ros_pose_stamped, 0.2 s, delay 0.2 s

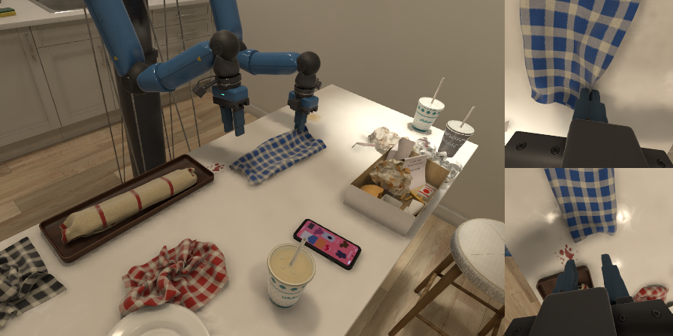R 505 -75 1064, 22 0 -97, 97 -4 22, 36. L 537 225 967, 8 -1 -100, -99 12 -8, 3. Base. Camera 1043 -650 1560, -49 61 -63, 73 67 9
right_pose: {position: {x: 0.5050, y: -0.0752, z: 1.0640}, orientation: {x: 0.718, y: 0.687, z: 0.083, w: 0.077}}
right_gripper: {position: 0.0358}
left_pose: {position: {x: 0.5373, y: 0.2252, z: 0.9671}, orientation: {x: -0.661, y: 0.749, z: -0.027, w: 0.026}}
left_gripper: {position: 0.0026}
base: {forward: 0.0000, left: 0.0000, turn_left: 0.000}

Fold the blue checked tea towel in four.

right_pose: {position: {x: 0.5047, y: -0.0752, z: 1.0640}, orientation: {x: 0.718, y: 0.687, z: 0.083, w: 0.077}}
left_pose: {position: {x: 0.5659, y: 0.2213, z: 1.0042}, orientation: {x: -0.660, y: 0.748, z: -0.049, w: 0.051}}
left_gripper: {position: 0.0037}
base: {forward: 0.0000, left: 0.0001, turn_left: 0.000}
